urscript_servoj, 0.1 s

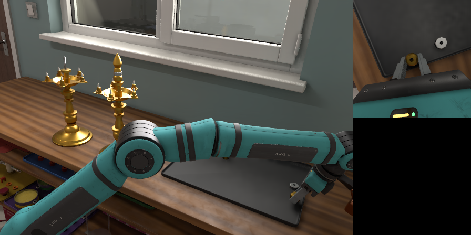R joints 79 41 53 16 103 43, 299 -882 34, 20 35 -92, 87 -50 0, 30. Base. Camera -474 -572 622, 90 9 -42, 13 -99 6
servoj([1.3723, 0.7161, 0.9249, 0.2776, 1.8058, 0.7454])
rq_move(186)
set_base([0.000, 0.000, 0.0000])

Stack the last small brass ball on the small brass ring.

servoj([1.3671, 0.6514, 0.9612, 0.2910, 1.8215, 0.7844])
rq_move(255)
